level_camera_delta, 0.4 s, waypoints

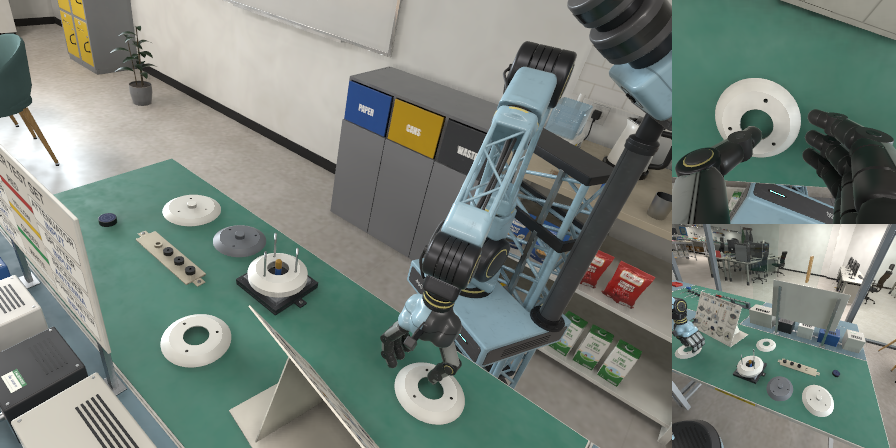R 261 765 622, 0 100 -1, -77 0 64, 58, tips 0 -42 176, 30 40 178, 0 39 178, -30 39 178. Base. Camera 826, 7 57 82, 99 -12 0

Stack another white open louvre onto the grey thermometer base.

R498539503500500500499t500500500i500500500m500501500r500500501 B500500500
